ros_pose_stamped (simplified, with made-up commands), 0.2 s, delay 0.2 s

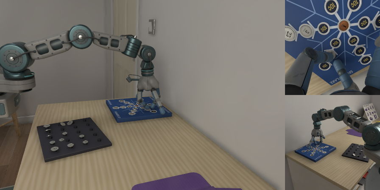R 755 -168 37, 10 1 -99, 99 8 10, 8, tips 0 -10 154, 124 0 138, 0 16 158, -124 0 139. Base. Camera 321 -1077 403, 38 88 -29, 92 -39 3
pose: {position: {x: 0.7550, y: -0.1683, z: 0.0373}, orientation: {x: 0.677, y: 0.734, z: 0.038, w: 0.035}}
gripper: {position: 0.0076}
thumb: {thumb_x: 0.0000, thumb_y: -0.0103, thumb_z: 0.1542}
index: {index_x: 0.1240, index_y: 0.0000, index_z: 0.1379}
middle: {middle_x: 0.0000, middle_y: 0.0163, middle_z: 0.1579}
ring: {ring_x: -0.1236, ring_y: 0.0000, ring_z: 0.1386}
base: {forward: 0.0000, left: 0.0000, turn_left: 0.000}

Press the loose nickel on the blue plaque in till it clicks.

pose: {position: {x: 0.7478, y: -0.1716, z: 0.0527}, orientation: {x: 0.677, y: 0.734, z: 0.036, w: 0.032}}
gripper: {position: 0.0205}
thumb: {thumb_x: 0.0000, thumb_y: -0.0229, thumb_z: 0.1609}
index: {index_x: 0.1237, index_y: 0.0000, index_z: 0.1383}
middle: {middle_x: 0.0000, middle_y: 0.0167, middle_z: 0.1575}
ring: {ring_x: -0.1242, ring_y: 0.0000, ring_z: 0.1385}
base: {forward: 0.0002, left: 0.0000, turn_left: 0.000}
